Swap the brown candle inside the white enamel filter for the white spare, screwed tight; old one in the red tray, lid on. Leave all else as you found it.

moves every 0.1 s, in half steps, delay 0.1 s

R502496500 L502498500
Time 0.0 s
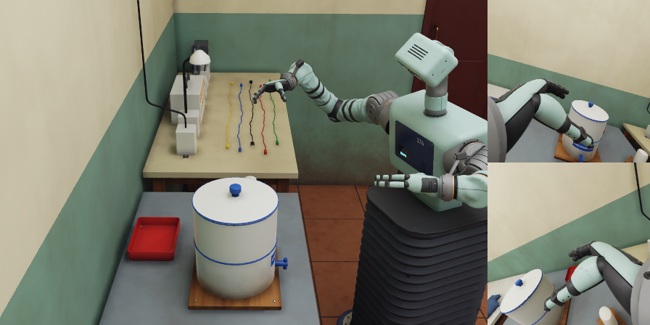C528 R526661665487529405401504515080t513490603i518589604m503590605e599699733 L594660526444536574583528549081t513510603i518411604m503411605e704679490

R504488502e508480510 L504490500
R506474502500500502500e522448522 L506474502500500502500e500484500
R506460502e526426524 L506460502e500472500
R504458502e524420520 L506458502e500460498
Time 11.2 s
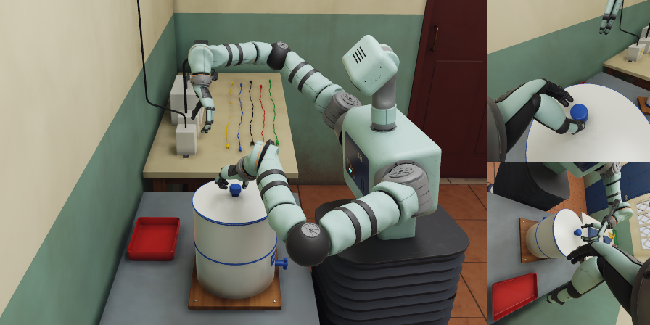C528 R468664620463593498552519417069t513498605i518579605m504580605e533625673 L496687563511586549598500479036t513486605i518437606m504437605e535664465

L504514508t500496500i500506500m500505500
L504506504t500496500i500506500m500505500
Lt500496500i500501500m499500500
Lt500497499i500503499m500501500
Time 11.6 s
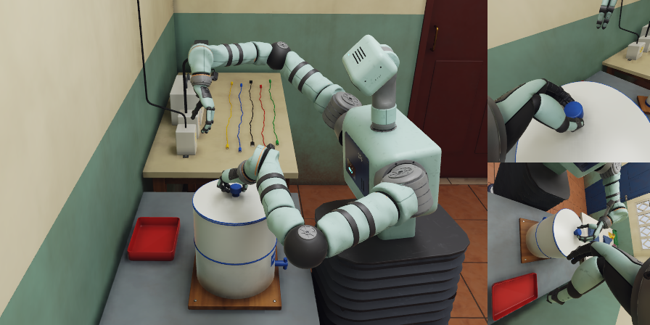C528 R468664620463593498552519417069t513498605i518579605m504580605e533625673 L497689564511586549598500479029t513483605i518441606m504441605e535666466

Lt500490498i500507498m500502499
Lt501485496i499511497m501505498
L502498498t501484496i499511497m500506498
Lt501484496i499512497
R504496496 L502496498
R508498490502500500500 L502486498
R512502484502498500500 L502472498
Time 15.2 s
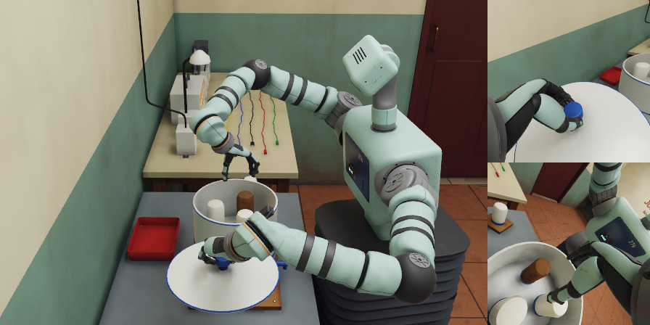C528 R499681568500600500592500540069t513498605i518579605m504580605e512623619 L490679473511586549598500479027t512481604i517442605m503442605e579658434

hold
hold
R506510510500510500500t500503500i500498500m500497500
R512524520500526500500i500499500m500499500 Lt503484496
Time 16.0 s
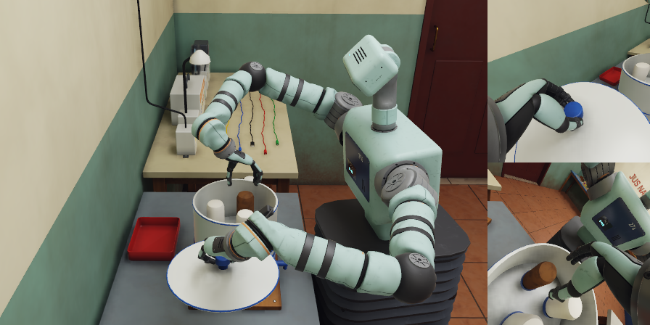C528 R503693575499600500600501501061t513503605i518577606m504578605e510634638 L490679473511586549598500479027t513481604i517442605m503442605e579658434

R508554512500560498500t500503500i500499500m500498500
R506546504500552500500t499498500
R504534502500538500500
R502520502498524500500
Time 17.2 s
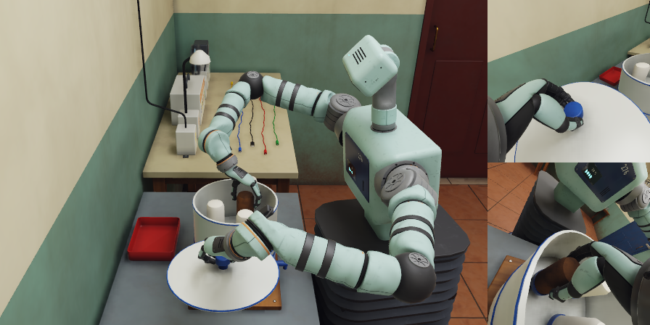C528 R504708577500600500588500453060t513503605i518576606m504576605e511642649 L490679473511586549598500479027t513481604i517442605m503442605e579658434

hold
hold
R502496500t500504500i500497500m500495500
R502494498500500502500
Ri500497500m500495500
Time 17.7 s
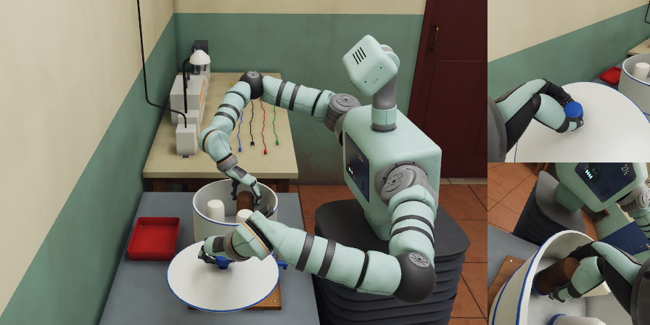C528 R504708577500600500588500453059t513504605i518575606m504575605e511642649 L490679473511586549598500479027t513481604i517442605m503442605e579658434

Rt500504500i500496500m500495500
Rm500495500
Rt500504500i500496500m500498500
Ri500496500m500501500
Rt500499500i500499500m500501500
Rt501514498i499492499m500494499
R502498502500498500500t502529494i499482497m500488498
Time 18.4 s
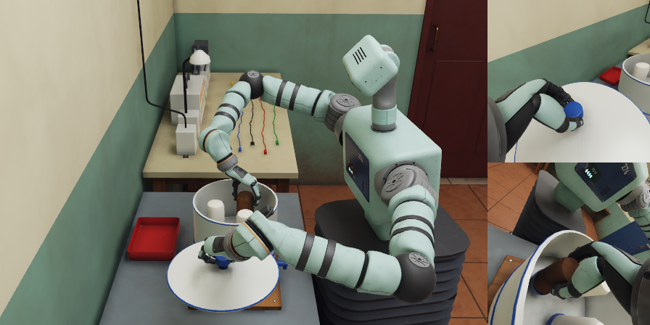C528 R504707577499600500588501453048t513509605i518570606m504570605e511642648 L490679473511586549598500479027t513481604i517442605m503442605e579658434

R502498502500488500500t503540487i499474494m500484496
R502498502498476500500i499474494
R502498502500452500500t502540486i499472493m501483496 Lt501484496
R502496502500428500500
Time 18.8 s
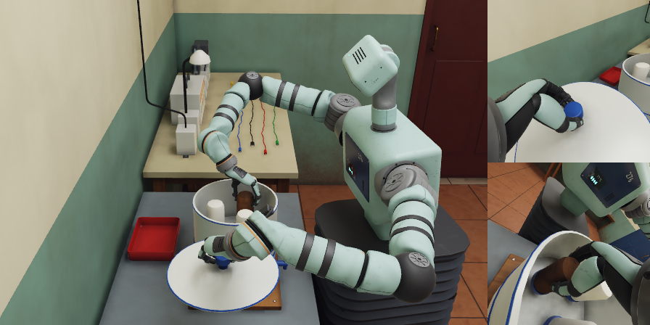C528 R504707577500600500594500466043t516512604i517569605m502568605e510642646 L490679473511587549598500479027t513481604i517442605m503442605e579658434

R502498502500410500500
R502498504500398500500t497539486
R502498504500392500500
R502498502500392500500
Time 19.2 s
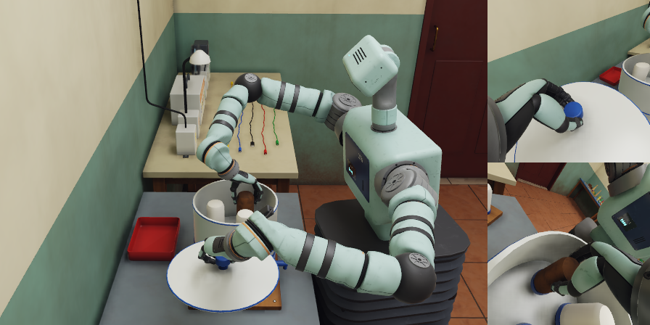C528 R504707577500600499594500535043t515512605i516568605m503568605e508638631 L490679473511586549598500479027t512481604i517442605m503442605e579658434

R504498502500392502500
R504498502500392502500
R504498502500392500500
R504498504500392500500
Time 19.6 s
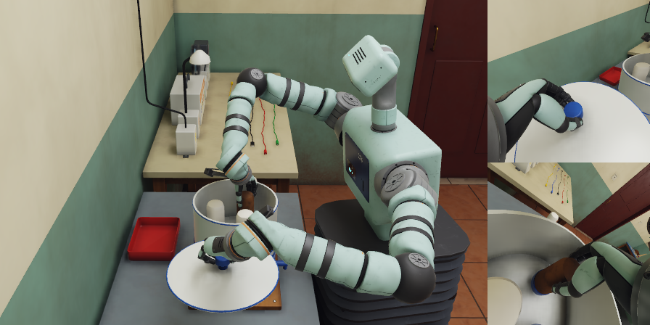C528 R504707577500600499539500592044t513512605i517568605m503568606e510629617 L490679473511586549598500479027t512481604i517442605m503442605e579658434

R504498504500392500500
R504498504500392500500
R502498504500392500500
R502498504500394500500
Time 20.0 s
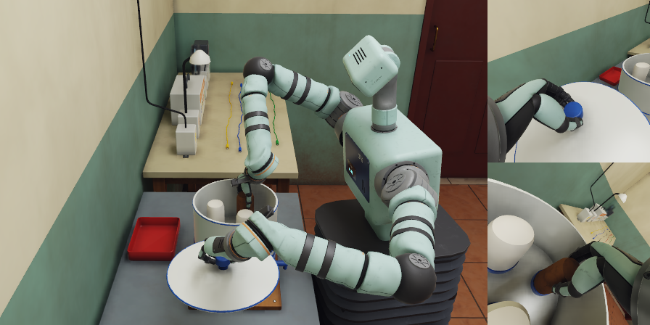C528 R504707577500600500459500591044t513511605i517567605m503567606e515620613 L490679473511586549598500479027t512481604i517442605m503442605e579658434

R502498504498394500500
R502498506498394498500
R502498506500392498500
R502498506500392500500
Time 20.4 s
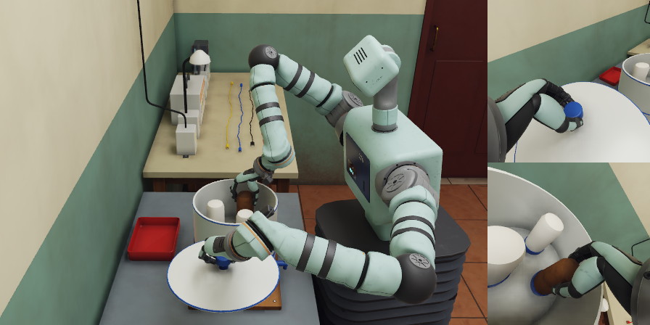C528 R504707577501600501403500523044t513510605i517566605m503566606e519612624 L490679473511586549598500479027t512481604i517443605m503442605e578658434

R502498506498392500500
R504498506498392498500t501542485i500475493
R504498506500392498500e512532612
R502498506500394498500e514540602
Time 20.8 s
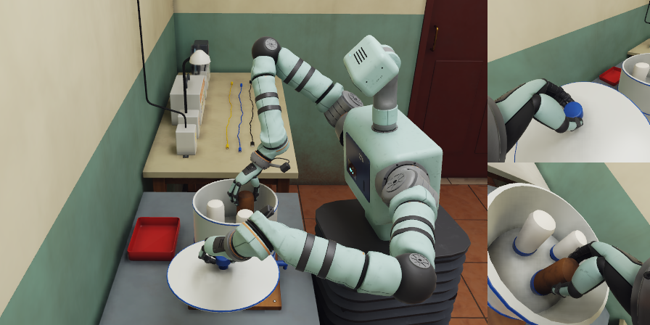C528 R504707577500600502417501444044t513510605i518566605m504567606e521614646 L490679473511586549598500479027t512481604i517443605m503442605e578658434

R502500506498396498500
R504500504496398498500
R498496502496414500500e517428414
R496496502496432500500e507454424
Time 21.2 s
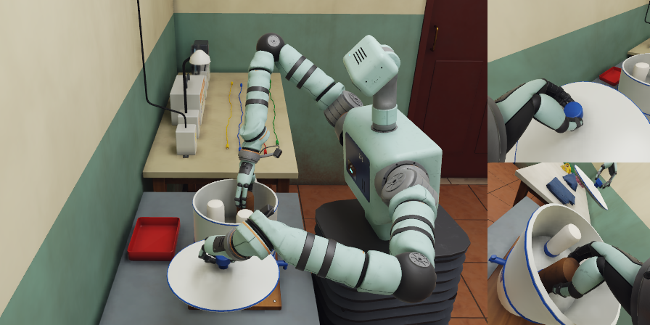C528 R504707577498600500476500403044t513510604i519567605m504567606e526608644 L490678473511587549598500478027t512481604i517443605m503442605e578658434

R500498504500440498500e495488454
R500498504502434498500e487504466
R500498504502414498500
R500498504500400498500
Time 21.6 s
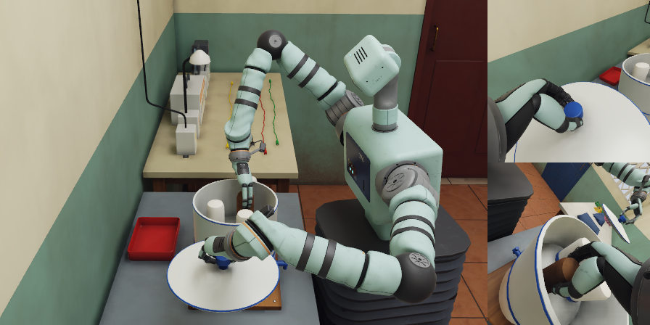C528 R504707577499600500530501405044t513511604i519567605m504567606e523607635 L490679473511587549598500479027t512481604i517443605m503442605e578658434

R500498504500394498500
R500498502502398500500
R500498502502410500500
R500498502500432498500
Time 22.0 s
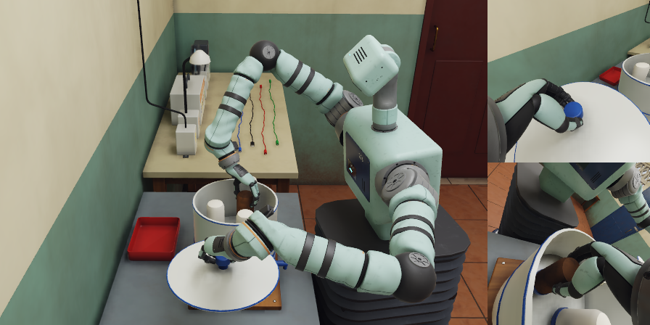C528 R504707577499600500587501451044t512511604i519567605m504568606e518613625 L490679473511587549598500479027t512481604i517443605m503442605e578658434

R500498502500466498500
hold
hold
Rt500526494i499484497m500490497
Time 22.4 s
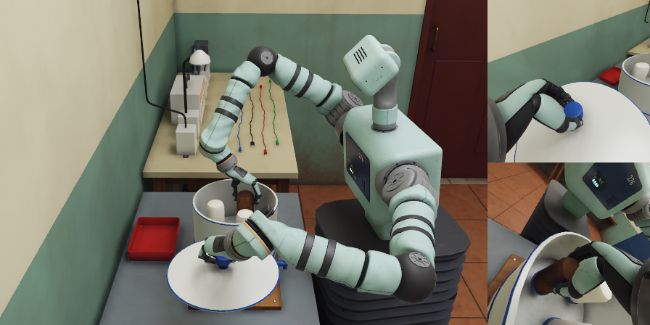C528 R504707577500600500594500465044t512511604i519567605m504568606e517614623 L490679473511587549598500479027t512481604i517443605m503442605e578658434

Rt500504500i500497500m500498500
Rt500499500i500501500m500501500
Rt500498500i500501500m500501500
Rt500498500i500501500m500501500
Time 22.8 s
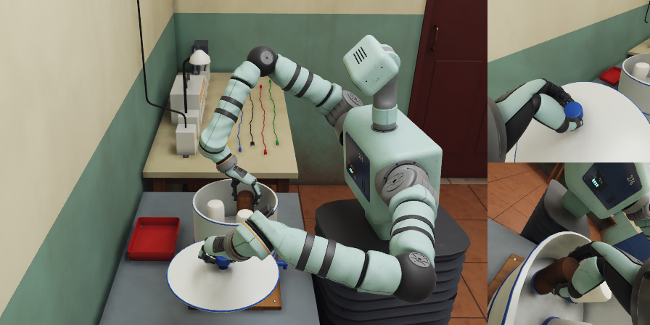C528 R504707577499600500594500465048t513509604i519570605m504570606e517614622 L490679473511586549598500479027t512481604i517443605m503442605e578658434

R502498502500504500500t500498500i500501500m500502500e502498496
R504496504500522500500t500492500i499506500m500506500e504494506
R504496504500546500500t500492500i498510500m500510500
R504496504500572500500t500494500i498510500m500507500
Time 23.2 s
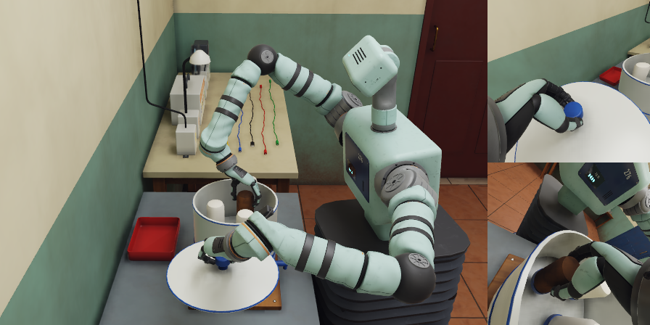C528 R504707577499600500589501454056t513505604i519574606m504574606e518613623 L490679473511586549598500479027t512481604i517443605m503442605e578658434

R504498504498594500500t500499500i499503500m500501500
R504496504498602500500i500497500
R502496502500602500500i500495500
R500496500500602500500
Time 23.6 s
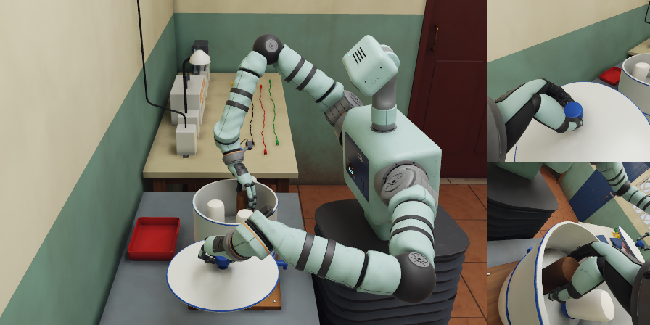C528 R504707577500600501528501404062t512502604i517577606m504577606e524607635 L490679473511587549598500479027t512481604i517443605m503442605e579658434

R500496500498602500500
R500498500498602502500e501526570
R502500502500602500500e482572590
R504500510502602498500e471586571
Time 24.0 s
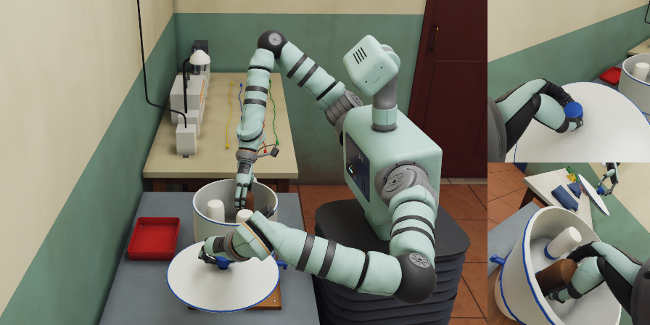C528 R504707576500600500461500408061t512502604i517576606m504577606e526608645 L490679473511586549598500479027t512481604i517443605m503442605e579658434

R500496510500604502500
R498496504500604502500
R500496498500604502500e472488406
R502498496500604502500
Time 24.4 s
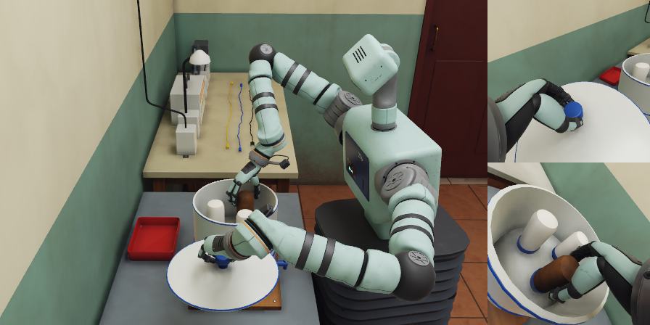C528 R504707578502600500407502463061t512502604i517576606m504577606e519620649 L490679474511587549598500479027t512481604i517443605m503442605e579658434

R502498498502604502500
R500498502502604502500 Lt503484496m501505499
R500498504500604502500
R500498502500604502500
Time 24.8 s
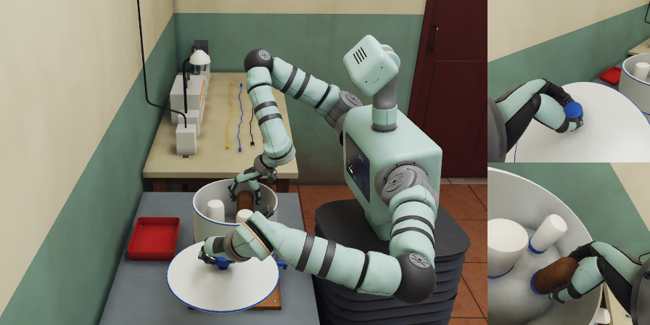C528 R504707577501600500408501540061t512502604i517576606m504577606e515618628 L490679473511586549598500479027t513481604i517442605m503442605e578658434

R500496500502604500500
R502496500502602500500
R502498502500600500500
R502498502500602500500
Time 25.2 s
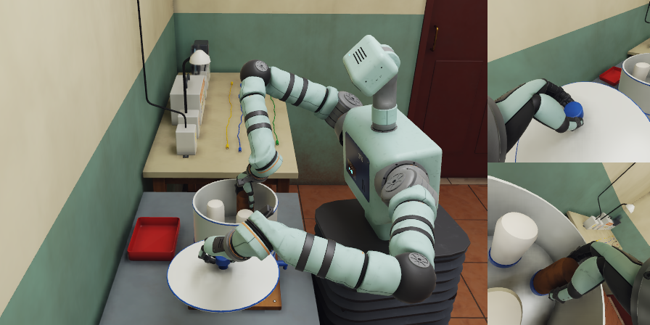C528 R504707577501600500474501597061t512502604i517576606m504577606e511625617 L490679473511586549598500479027t513482604i517442605m504442605e579658434

R502498504500602500500
R502498504500600500500
R502498504500602500500
R502498502500602502500
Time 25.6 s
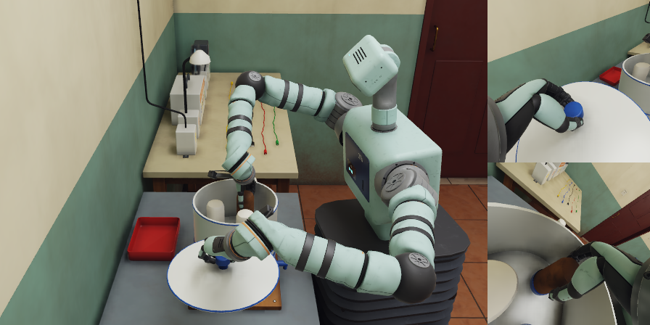C528 R504707577501600499551500586061t512502604i517576606m504577606e508635621 L490679473511587549598500479027t513482604i517442605m504442605e579658434

R500498502500602502500
R502498504500602500500e491564564
R502500504500602500500
R502500504500602500500
